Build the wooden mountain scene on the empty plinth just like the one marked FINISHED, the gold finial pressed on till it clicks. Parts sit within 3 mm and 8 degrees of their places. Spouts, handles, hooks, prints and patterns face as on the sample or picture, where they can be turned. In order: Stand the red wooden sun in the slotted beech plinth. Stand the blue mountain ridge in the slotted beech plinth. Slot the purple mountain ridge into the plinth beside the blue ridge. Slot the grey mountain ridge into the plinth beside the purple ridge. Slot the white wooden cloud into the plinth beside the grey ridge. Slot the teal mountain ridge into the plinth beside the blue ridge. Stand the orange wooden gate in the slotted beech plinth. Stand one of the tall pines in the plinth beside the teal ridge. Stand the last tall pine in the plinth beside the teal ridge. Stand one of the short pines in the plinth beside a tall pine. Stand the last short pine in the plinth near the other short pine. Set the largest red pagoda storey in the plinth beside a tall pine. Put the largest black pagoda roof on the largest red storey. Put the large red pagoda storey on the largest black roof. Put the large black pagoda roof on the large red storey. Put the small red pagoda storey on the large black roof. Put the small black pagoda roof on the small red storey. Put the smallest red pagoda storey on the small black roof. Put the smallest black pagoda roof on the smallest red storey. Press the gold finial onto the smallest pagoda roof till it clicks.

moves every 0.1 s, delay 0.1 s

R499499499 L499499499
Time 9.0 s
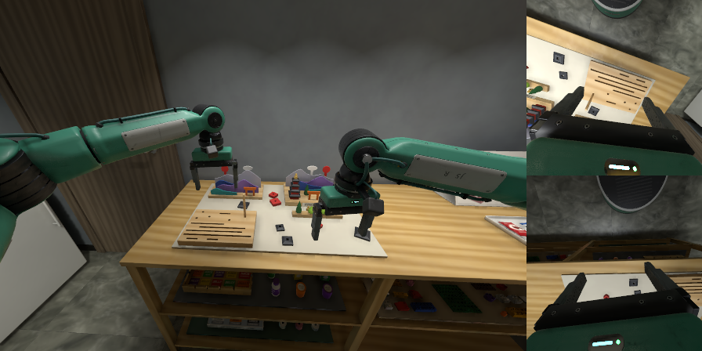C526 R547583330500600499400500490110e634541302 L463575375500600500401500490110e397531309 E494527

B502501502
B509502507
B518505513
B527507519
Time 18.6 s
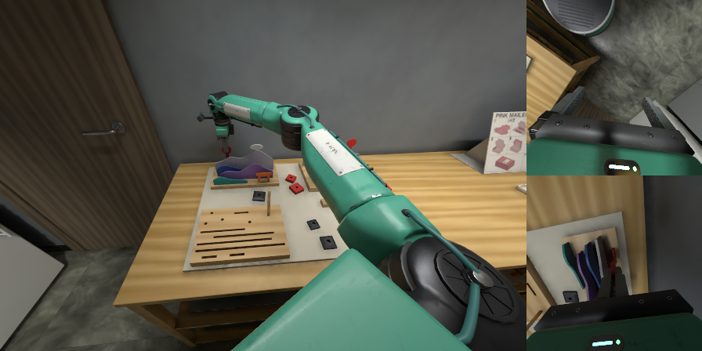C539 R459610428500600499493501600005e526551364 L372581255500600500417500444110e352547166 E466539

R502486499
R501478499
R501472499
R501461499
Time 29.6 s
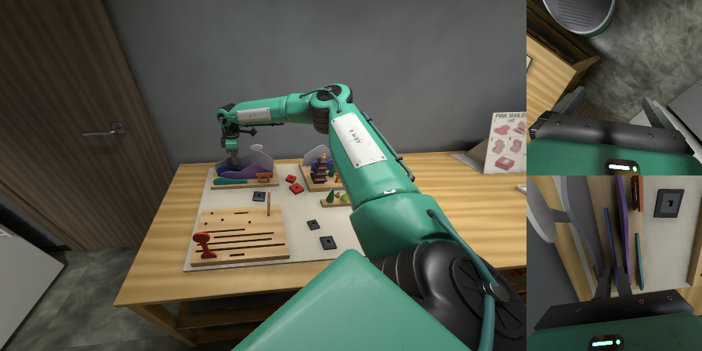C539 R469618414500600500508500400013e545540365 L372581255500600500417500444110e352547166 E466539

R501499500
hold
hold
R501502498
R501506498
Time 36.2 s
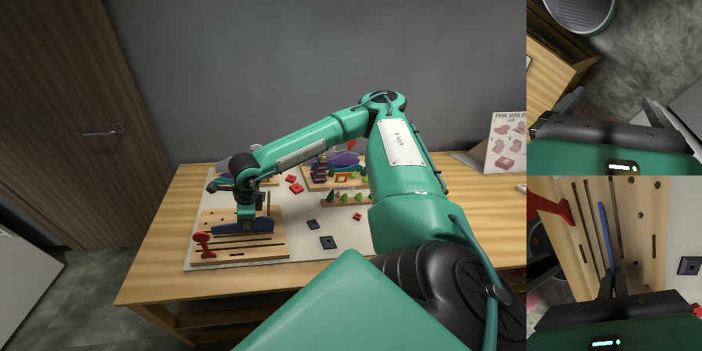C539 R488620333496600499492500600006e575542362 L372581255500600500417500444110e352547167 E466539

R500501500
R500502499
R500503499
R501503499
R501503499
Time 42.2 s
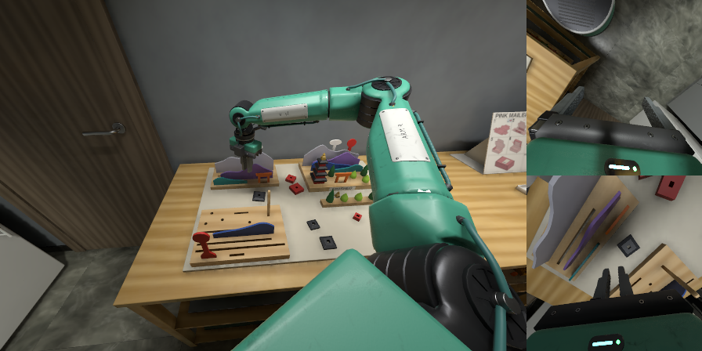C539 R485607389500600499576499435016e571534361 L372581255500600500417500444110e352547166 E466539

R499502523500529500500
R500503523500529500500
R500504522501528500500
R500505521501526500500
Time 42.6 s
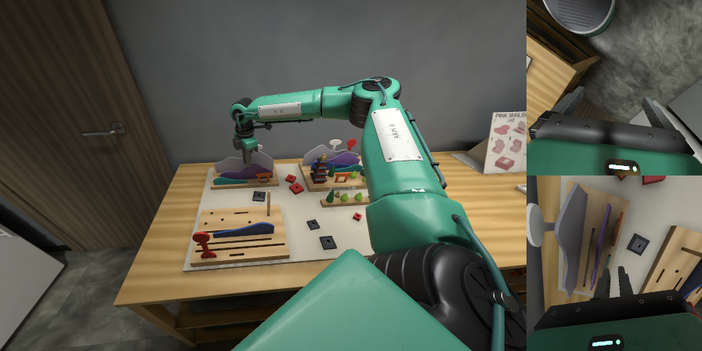C539 R485608400501600499540499409016e567535362 L372581255500600500417500444110e352547166 E466539

R500506517500521500500
R500507513500516500500e489502502
R500508508501511500500e490501502
R500506504501506500500
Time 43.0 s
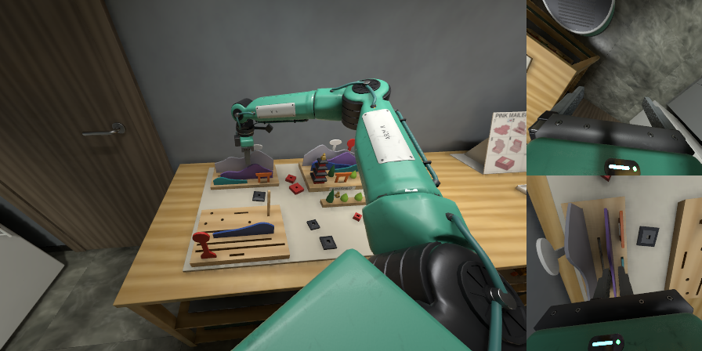C539 R485612407501600499512499401016e563535363 L372581255500600500417500444110e352547166 E466539

R501503501
hold
R501499499500500501500
hold
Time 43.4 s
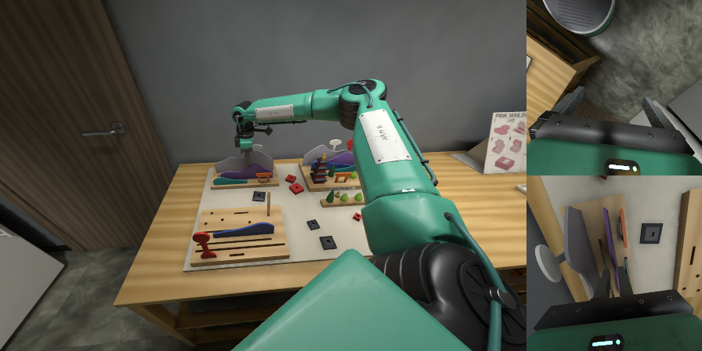C539 R485613408501600499508499400016e563536363 L372581255500600500417500444110e352547166 E466539

R500500499
R500503499
R500508499
R500515499
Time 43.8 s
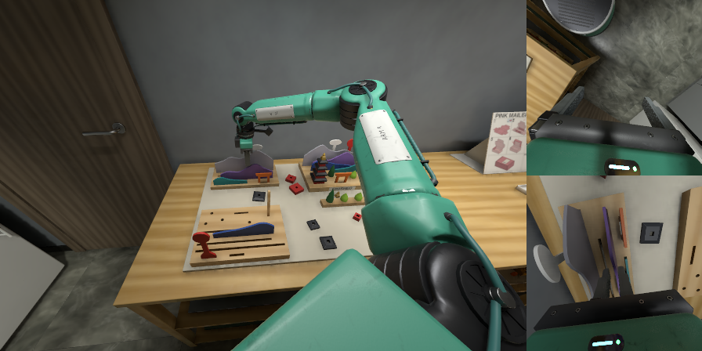C539 R484614408500600499508499400016e563537363 L372581255500600500417500444110e352547166 E466539

R500520499
R501519499
R501515500
R501511499
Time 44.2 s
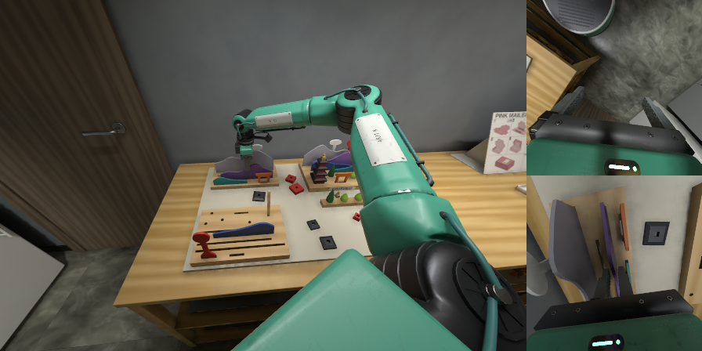C539 R484622407500600499508499400016e562541364 L372581255500600500417500444110e352547166 E466539

R501506499500500500500
R501502499
hold
hold
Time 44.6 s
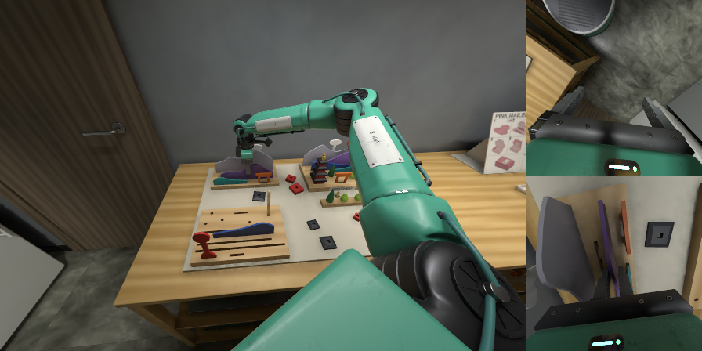C539 R484625407500600499508499400016e562541365 L372581255500600500417500444110e352547166 E466539

R501500500500500500485
hold
hold
hold
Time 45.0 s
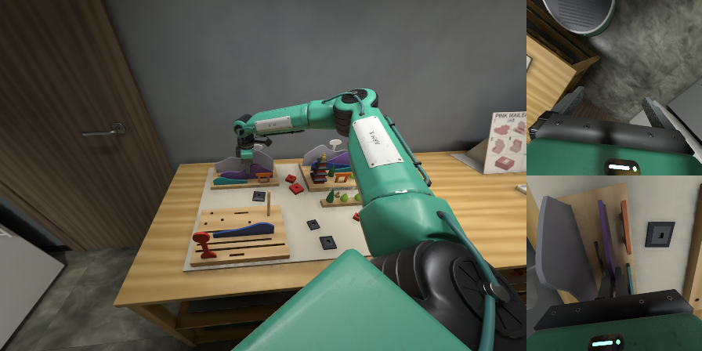C539 R484625408501600499508499400006e561542365 L372581255500600500417500444110e352547166 E466539

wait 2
R500493499
R500486499
R501478499
R501472499
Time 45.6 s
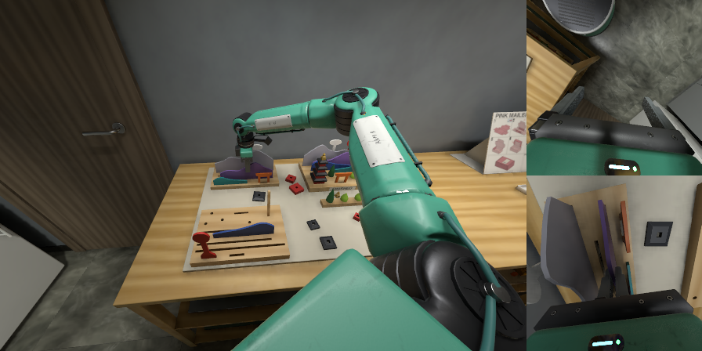C539 R484622407501600499508499400006e562539364 L372581255500600500417500444110e352547166 E466539

R501463497500498500500
R500457494500494500500
R499462486500485500500e503483495
R499470478500477500500
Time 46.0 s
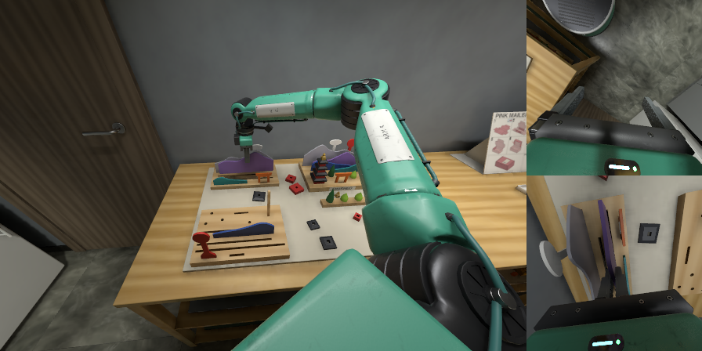C539 R484606406500600499515499401006e565533362 L372581255500600500417500444110e352547166 E466539

R498477474500472501500
R498483473499471501500
R499487473499471500500
R498488473500470500500
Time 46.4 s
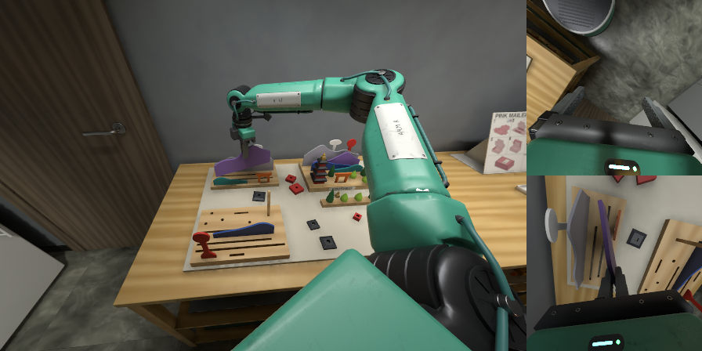C539 R483597395500600499554499416006e569530360 L372581255500600500417500444110e352547166 E466539

R498489472500470500500
R498490472499470501500
R499492472499471501500e502496498
R499493473499471500500
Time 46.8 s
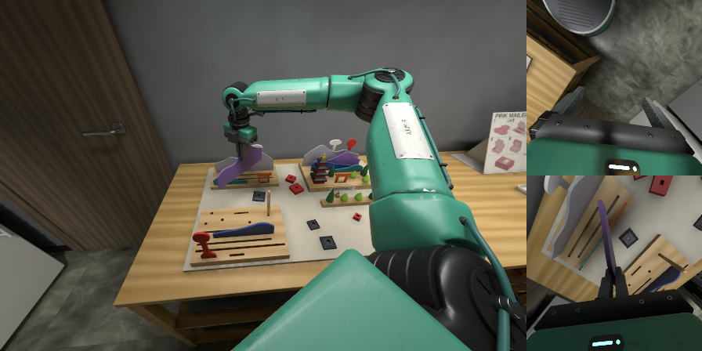C539 R482592383499600498586500449006e572529359 L372581255500600500417500444110e352547166 E466539

R498493473500471500500
R498494472499470500500
R498496473499470500500
R498496473499471500500
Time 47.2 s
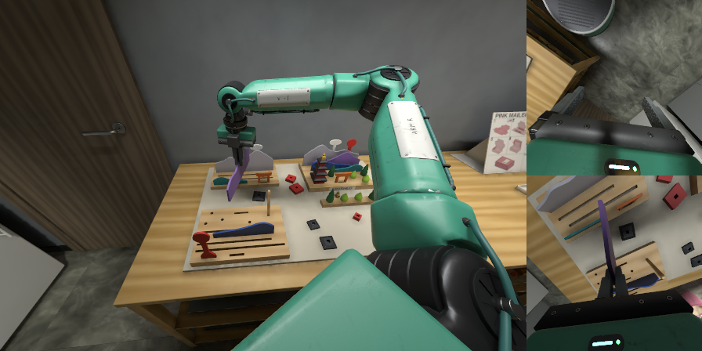C539 R481590371500600497600500492006e572529359 L372581255500600500417500444110e352547166 E466539

R499497473499471500500
R499498472500471500500e497498500
R498499472500471501500e496498500
R498499473499470500500
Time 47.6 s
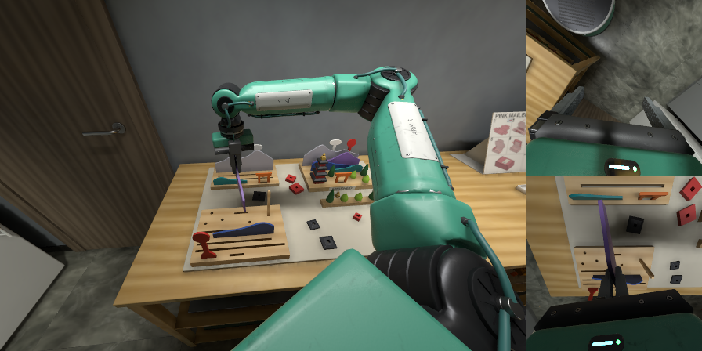C539 R480589359501600498593500536006e571528359 L372581255500600500417500444110e352547166 E466539

R499500473499470500500
R499502473499471500500
R499503473499471500500
R498505472500470500500e490500502
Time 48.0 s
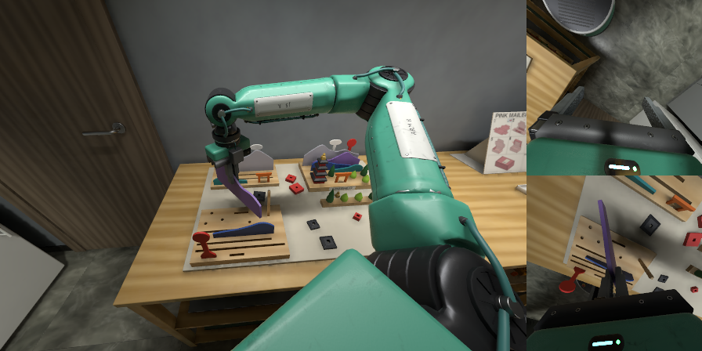C539 R479590348502600497568501574006e569529360 L372581255500600500417500444110e352547166 E466539

R498507473500471500500
R499509473500471500500
R499513473500471500500
R499518474500471499500
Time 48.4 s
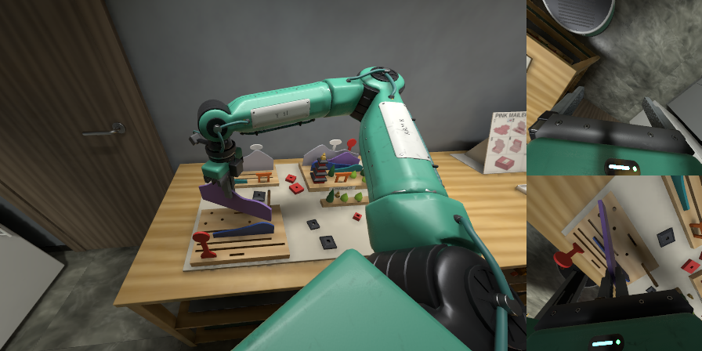C539 R478593336503600499529500596006e564530362 L372581255500600500417500444110e352547167 E466539

R499527476499474499500e482509505
R499535480499479500500
R500535488500487500500
R501531496
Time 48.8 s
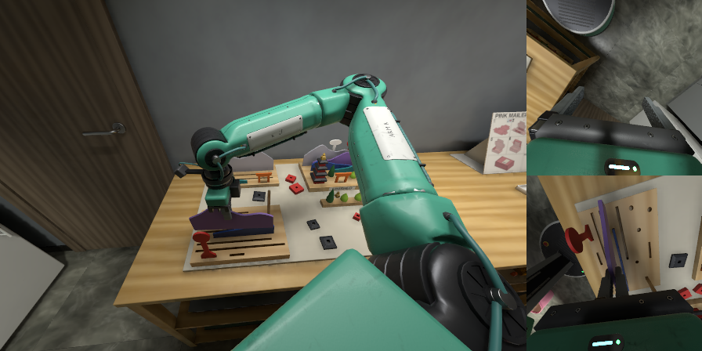C539 R477607327505600499493501600006e557536364 L372581255500600500417500444110e352547167 E466539

R501521499
R502512499500500501500
hold
R501500500
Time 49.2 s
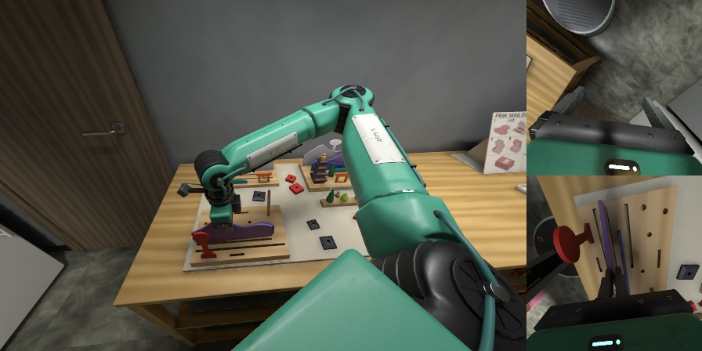C539 R477615326504600500491501600006e556540365 L372581255500600500417500444110e352547166 E466539

hold
hold
hold
R502501500
R502502500
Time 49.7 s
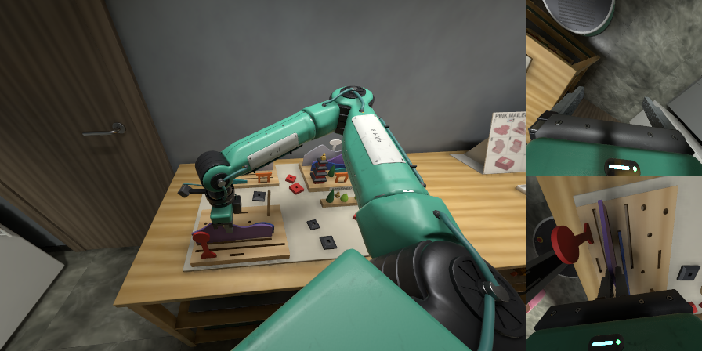C539 R477615326504600500491501600006e556540365 L372581255500600500417500444110e352547166 E466539

R501503500
R501503500
R501503500
R501502499
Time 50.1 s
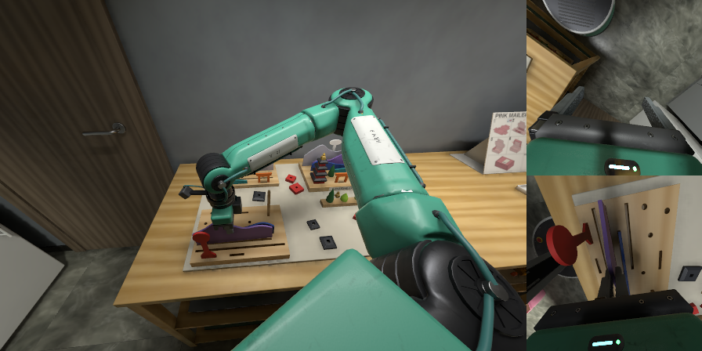C539 R477617326504600499491501600006e556541365 L372581255500600500417500444110e352547167 E466539

hold
hold
R501499500
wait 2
R501500500
R500501499
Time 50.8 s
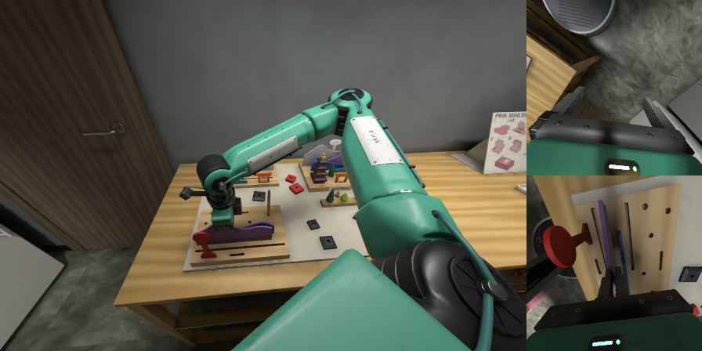C539 R477617326504600500491501600006e556541365 L372581255500600500417500444110e352547167 E466539

R499502499
R498502499
R499502499
R500504499500500502500
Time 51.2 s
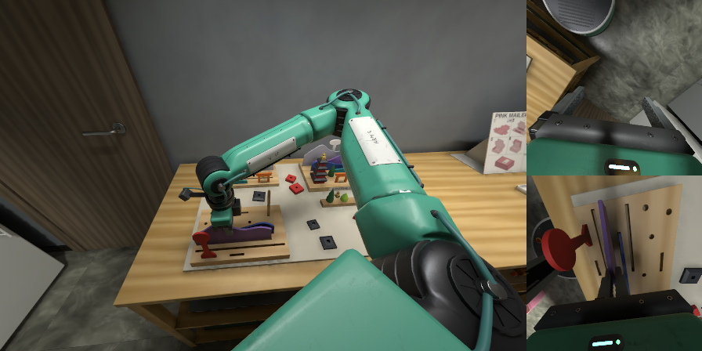C539 R476618326504600500491501600006e555542365 L372581255500600500417500444110e352547167 E466539

R501505500
R501505500500500502500
R501505500500500502500
R502505499500500502500
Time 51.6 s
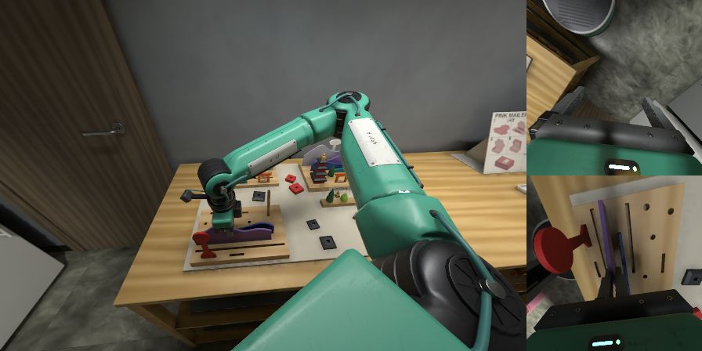C539 R476621326502600500491501600006e556544366 L372581255500600500417500444110e352547167 E466539

R502504500500500502500
R501503500
hold
hold
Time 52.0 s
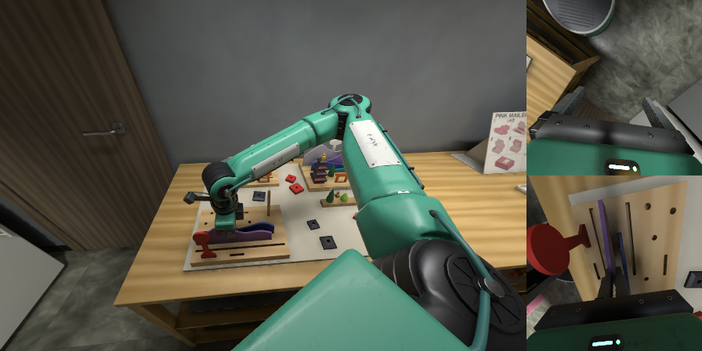C539 R477622326500600499491501600006e557545366 L372581255500600500417500444110e352547167 E466539

R501500499500500500510
hold
hold
hold
